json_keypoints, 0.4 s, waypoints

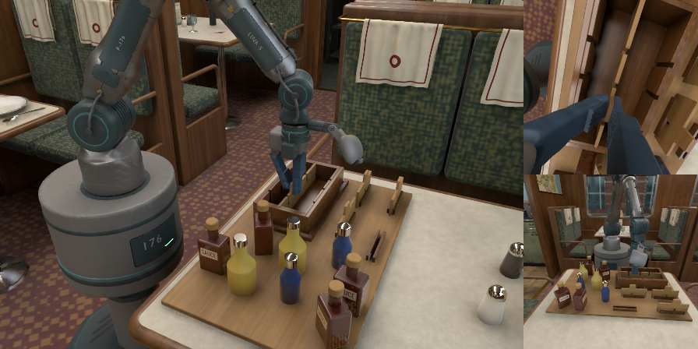R 432 229 73, 1 0 -100, 99 16 1, 5. Base. Camera 901 -526 619, -52 69 -50, 80 60 -1
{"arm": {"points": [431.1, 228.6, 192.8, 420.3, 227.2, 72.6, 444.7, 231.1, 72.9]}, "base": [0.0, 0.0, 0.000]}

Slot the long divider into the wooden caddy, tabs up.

{"arm": {"points": [430.4, 228.1, 192.5, 412.8, 226.0, 72.1, 452.4, 232.3, 72.9]}, "base": [0.0, 0.3, 0.000]}
